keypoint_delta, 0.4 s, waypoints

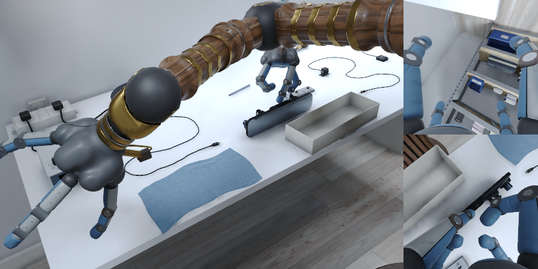R 212 620 1089, -8 84 -53, -62 37 69, 15, tips 0 0 179, 34 0 132, 0 34 132, -34 0 132. L -306 431 473, -76 64 1, 64 76 -16, 195, tips 0 110 179, 110 0 179, 0 -110 179, -110 0 179. Camera 712, -5 57 82, 100 8 0

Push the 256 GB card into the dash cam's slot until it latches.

R500501499503498497498502504t500500500i500500501m500500500r500500500 L500500500
